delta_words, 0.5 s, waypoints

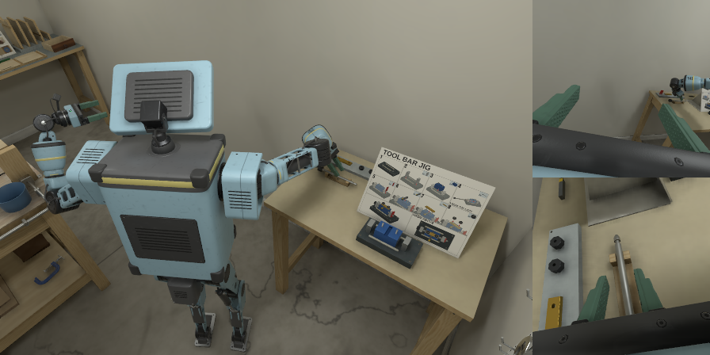R 299 1067 1158, 56 70 -43, -62 1 -79, 36. L -731 701 1197, 80 9 59, 59 1 -81, 110. Base. Camera 1125, -3 69 73, 100 5 0

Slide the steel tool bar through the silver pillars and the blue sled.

R right 3 down 30 near 2 tipaway 0 L right 0 B500500500
